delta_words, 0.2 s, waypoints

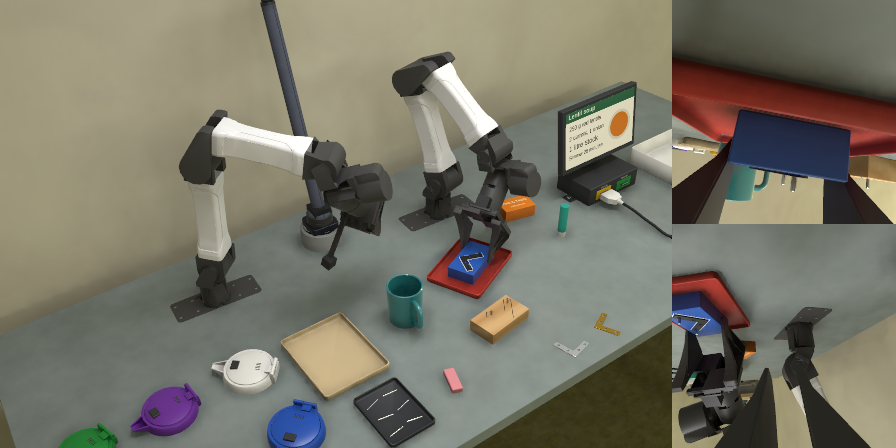R 10 920 1243, 41 68 61, -85 4 53, 19. L 244 1060 1323, -43 63 -65, 83 0 -55, 62. Camera 1086, -4 58 81, 100 7 0

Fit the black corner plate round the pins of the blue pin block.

R right 0 L down 2 away 1 tipaway 1 close 10
